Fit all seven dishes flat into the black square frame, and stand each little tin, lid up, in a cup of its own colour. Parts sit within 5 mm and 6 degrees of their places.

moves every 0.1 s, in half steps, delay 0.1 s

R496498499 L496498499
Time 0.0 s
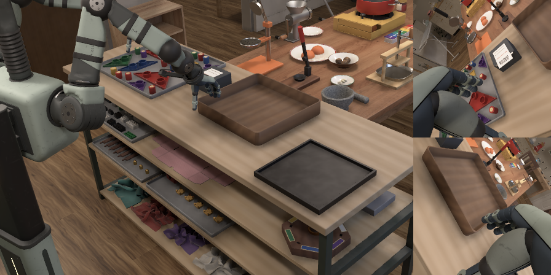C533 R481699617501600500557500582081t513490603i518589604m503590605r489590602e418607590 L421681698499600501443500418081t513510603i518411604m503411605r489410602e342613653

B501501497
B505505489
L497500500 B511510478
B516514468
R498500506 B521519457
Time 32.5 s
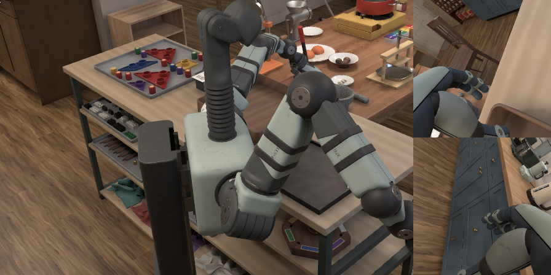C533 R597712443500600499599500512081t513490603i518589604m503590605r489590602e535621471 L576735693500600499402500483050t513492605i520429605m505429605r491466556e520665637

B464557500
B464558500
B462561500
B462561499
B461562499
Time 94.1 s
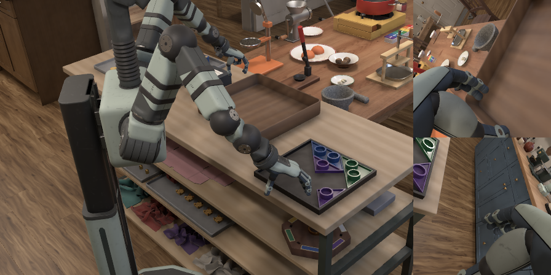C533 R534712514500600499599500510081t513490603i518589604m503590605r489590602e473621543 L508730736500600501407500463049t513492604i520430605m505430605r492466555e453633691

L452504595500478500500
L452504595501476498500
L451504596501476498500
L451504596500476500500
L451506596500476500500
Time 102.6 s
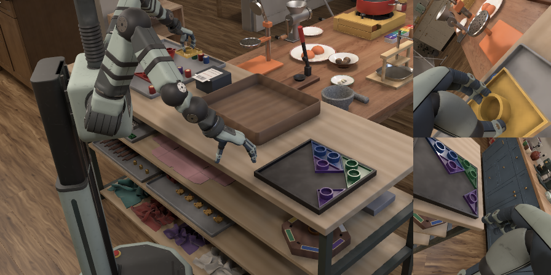C533 R503712553500600499599500510081t513490603i518589604m503590605r489590602e441621582 L461733808500600501426501433033t513484604i520439605m505439605r492465548e419643741

L546486402500514500500
L545490399498514499500
L545494399497514501500
L544496401500514500500
L542496400500512500500e520476457
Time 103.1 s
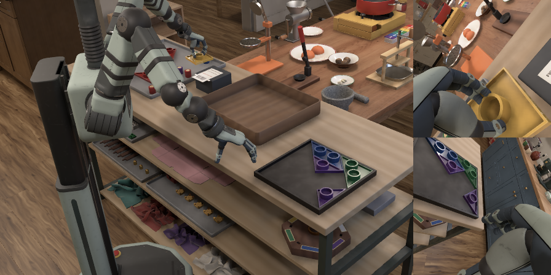C533 R503712553500600499599500510081t513490603i518589604m503590605r489590602e441621583 L474732781500600501418500443033t513484604i520439605m505439605r492464547e426634728

L542496400500512500500
L542496400500514500500
L541496398498514499500
L540496400498514499500
L540496400500514500500
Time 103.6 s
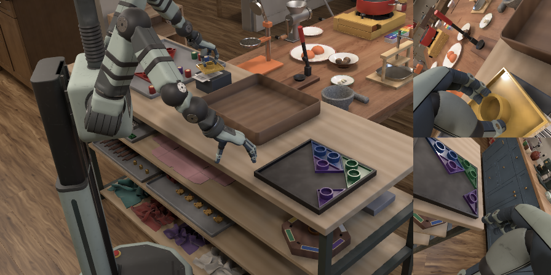C533 R503712553500600499599500510081t513490603i518589604m503590605r489590602e441621583 L486731754500600500412500453033t513484604i520439605m505439605r492464547e431628715

L541496398500514500500
L538496399500512500500
L538496399498512499500
L538498401498512499500
L538500399500514500500
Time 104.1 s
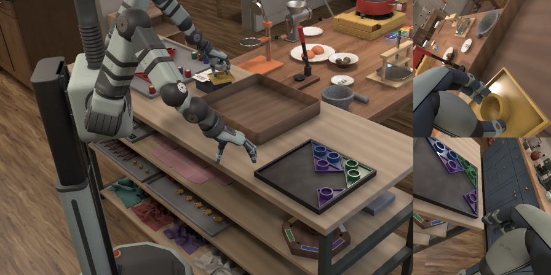C533 R503712553500600499599500510081t513490603i518589604m503590605r489590602e441621583 L496731729500600500407500463033t513484604i520439605m505439605r492464547e438626698

L537500398500514500500
L536498400500512500500
L537500398500514500500
L537500398498514499500
L535502397498512499500
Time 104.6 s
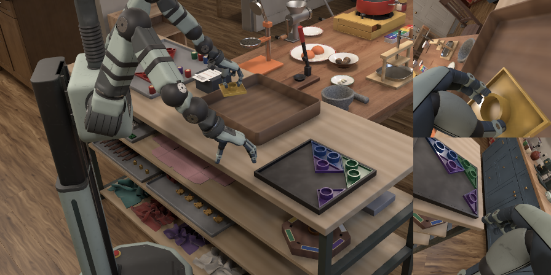C533 R503712553500600499599500510081t513490603i518589604m503590605r489590602e441621583 L508732698500600500403500477033t513484604i520439605m505439605r492464547e442628681

L534502399501512498500e512514466
L534502399501514498500e515514492
L534502399498514499500e519516498
L531504400498512499500e524522491
L531504400500512500500e527526489
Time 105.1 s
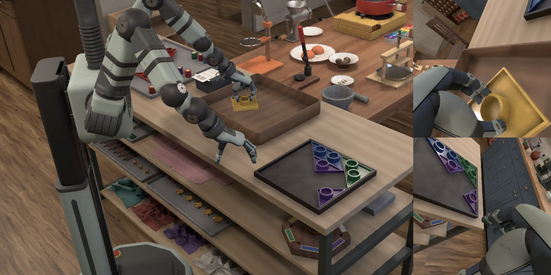C533 R503712553500600499599500510081t513490603i518589604m503590605r489590602e441621583 L517733672500600500401500488033t513484604i520439605m505439605r492464547e446632675

L531504400500514500500e530530488
L530504399500514500500e531536481
L526506411501512498500t500482496e530536483
L521504426499510497500e527534484
L515504445498506499500e523530489
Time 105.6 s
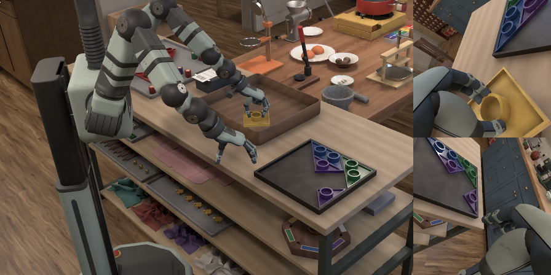C533 R503712553500600499599500510081t513490603i518589604m503590605r489590602e441621582 L526736644500600500400500500033t512484604i520439605m505439605r492464547e453641671

L510504460498504499500e519526493
L504502482e512516499
L500500496500502500500e506508501
hold
hold
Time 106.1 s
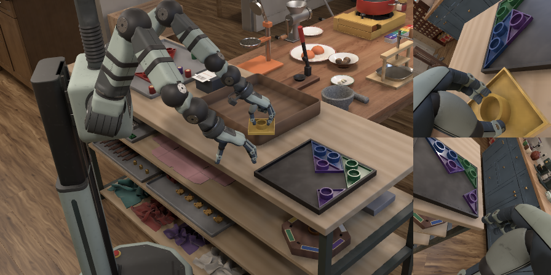C533 R503712553500600499599500511081t513490603i518589604m503590605r489590602e441621583 L527737638500600500400500503033t512484604i520439605m505439605r492464547e456644670

hold
hold
L497498505
L497498507
hold
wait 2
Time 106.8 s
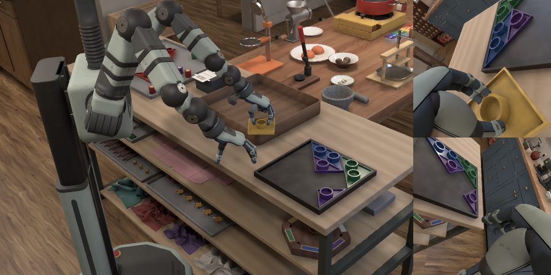C533 R503712553500600499599500510081t513490603i518589604m503590605r489590602e441621583 L527737639500600500400500503033t512484604i520439605m505439605r492464547e455644671

B501499500
B505493500
B511483500
B517473500
B523465500
B528458501
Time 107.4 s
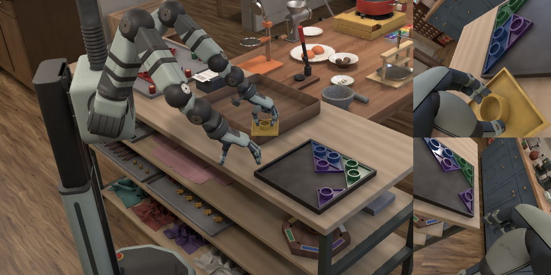C533 R511712544500600499599500510081t513490603i518589604m503590605r489590602e449621573 L535737630500600500400500503033t512484604i520439605m505439605r492464547e464644661

B532451501
B534448500
L496496500 B535446500
B536446501
B535447501
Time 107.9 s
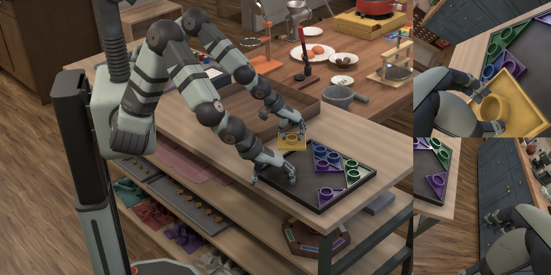C533 R530713520500600499599500511081t513490603i518589604m503590605r489590602e471621547 L554737606500600500400500502033t512484604i520439605m505439605r492464547e485644635

B532451500
B528457500
B524464500
B518472500
B512481500
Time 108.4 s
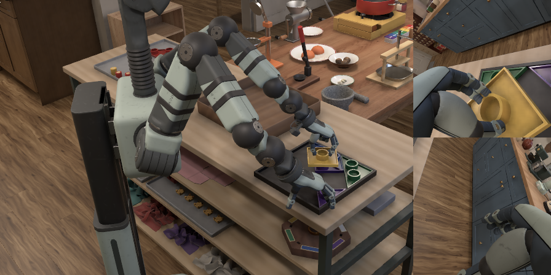C533 R550713496500600499599500511081t513490603i518589604m503590605r489590602e487621527 L574737583500600500400500502033t512484604i520439605m505439605r492464547e501643615

B506491500
Lt502482496i499509498
hold
hold
hold
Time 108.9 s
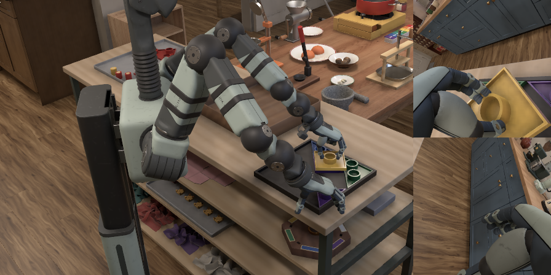C533 R550712495500600499599500511081t513490603i518589604m503590605r489590602e489621524 L575736582500600500400500502033t513484604i520439605m505439605r492464547e503643613

hold
hold
hold
hold
hold
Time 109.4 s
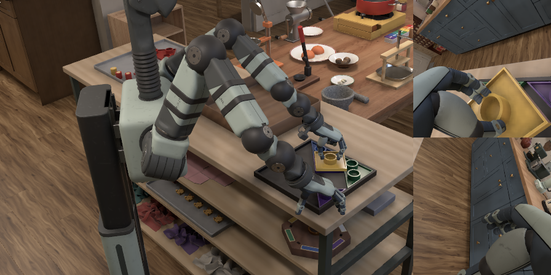C533 R551713494500600499599500511081t513490603i518589604m503590605r489590602e489621524 L575737581500600500400500502033t513484604i520439605m505439605r492464547e503644612

L499526502498500499500
L501552503496498498500
L501558503e530542507
L501548503e527540513
L498526504e517526510
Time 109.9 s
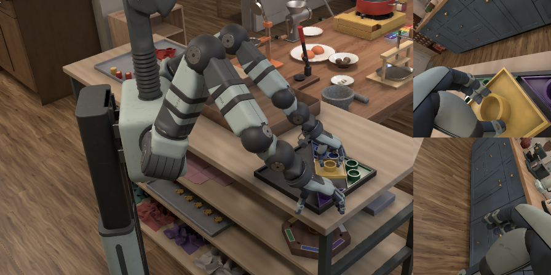C533 R551713494500600499599500511081t513490603i518589604m503590605r489590602e489621524 L576747581500600498400500502033t513484604i520439605m505439605r492464547e509651613

hold
hold
hold
hold
hold
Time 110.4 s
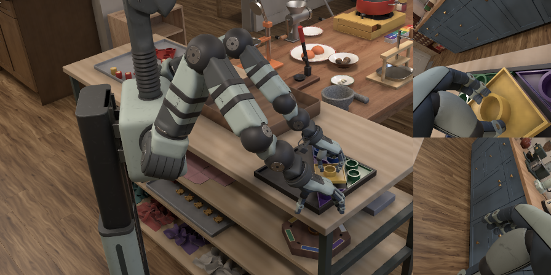C533 R551712494500600499599500511081t513490603i518589604m503590605r489590602e489621524 L575749581501600498400501502033t513484604i520439605m505439605r492464547e509652614

L497500501
L497504501
L498508499
L498510499
L497510501
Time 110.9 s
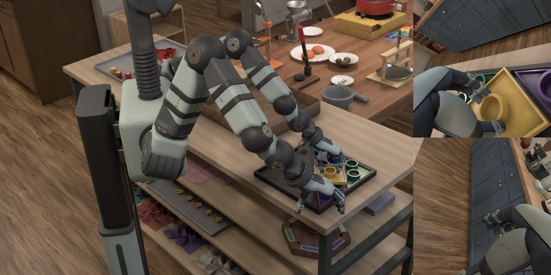C533 R551712494500600499599500511081t513490603i518589604m503590605r489590602e489621524 L576751581500600498400500502033t513484604i520439605m505439605r492464547e510654613

L499510502
L499508502
L497508501
L496510503e507514508
L499510502e510518511
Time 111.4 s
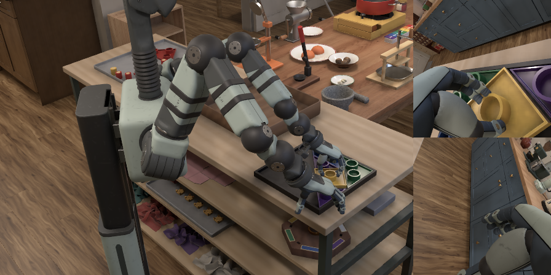C533 R551712494500600499599500511081t513490603i518589604m503590605r489590602e489621524 L576754581501600498400501502033t513484604i520439605m505439605r492464547e511656614

L501508503e509516509
L504506502e507514508
L502504501
L499502502
hold
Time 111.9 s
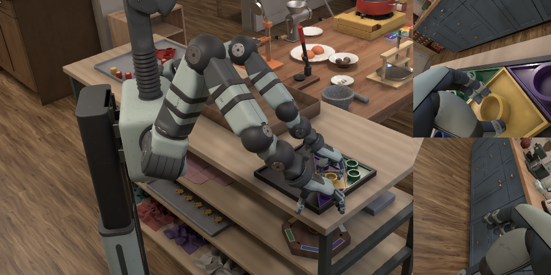C533 R551712494500600499599500511081t513490603i518589604m503590605r489590602e489621524 L577756581501600498400501502033t513484604i520439605m505439605r492464547e513659615

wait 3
L497500501
hold
hold
Lt500491499i499505499m500505499
L497498501t500501500i500501500m500501500
Li500499500m500499500
L497496501
L496494503t500499500i500499500m500499500
L496492503t500501500i500499500m500499500
L499480502t500504500i500495500m500494500
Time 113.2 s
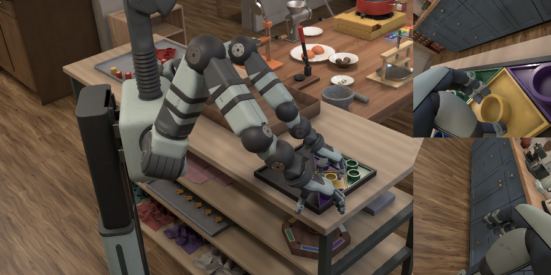C533 R551713494500600499599500511081t513490603i518589604m503590605r489590602e489621524 L576756581500600498400500502037t512487605i520437605m505437606r492464547e512658615

L499466502t500507500i500493500m500492500r500501504
L496446503t500505500m500494500
L494430508t500502500r500501504
L489422528500498500500r500501505
L482424551500496500500m501500500
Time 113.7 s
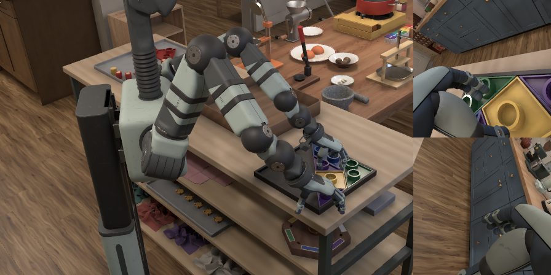C533 R551713494500600499599500511081t513490603i518589604m503590605r489590602e489621524 L576743582501600498400501501049t512492605i520430605m505430606r492465551e507647619

L475446577500496500500r500501503
L469472594500494500500r500500502
L468486602500492500500
L467492604500492500500
L468494602500492500500
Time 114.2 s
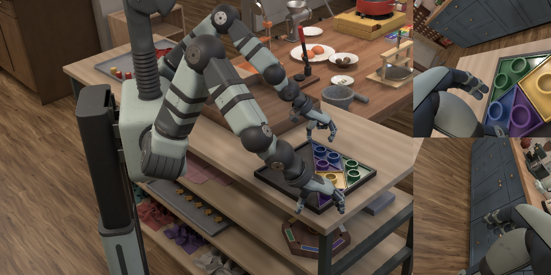C533 R551712495500600499599500511081t513490603i518589604m503590605r489590602e489621524 L569732605501600499400501495049t512492605i520430605m506430606r492466556e499637637

L468492602500492500500
L467492604500492500500
L467494604500492500500
L468496602500492500500
L468496602502494501500e456506570
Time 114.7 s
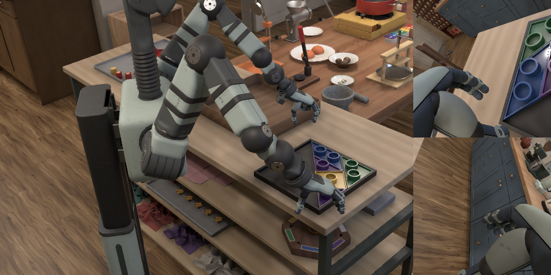C533 R551712495500600499599500511081t513490603i518589604m503590605r489590602e489621524 L560730636502600498401501487049t512492605i520430605m506430606r492466556e488634656

L467498599502494501500
L466498601500492500500
L468498600500492500500
L468498602501492498500
L468498600503492499500
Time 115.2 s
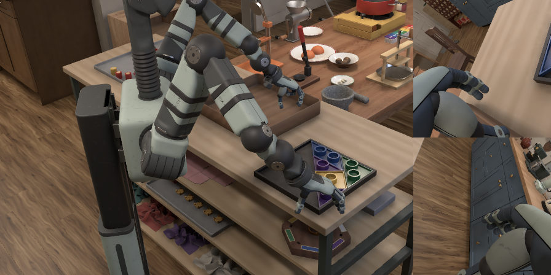C533 R551712495500600499599500511081t513490603i518589604m503590605r489590602e489621524 L552730664502600499402502480049t512492605i520430605m506430606r492466556e473637674

L467500599502492501500
L468500600500492500500
L468500600500492500500
L469500598502492501500e459524531
L467502597503492499500e464526529
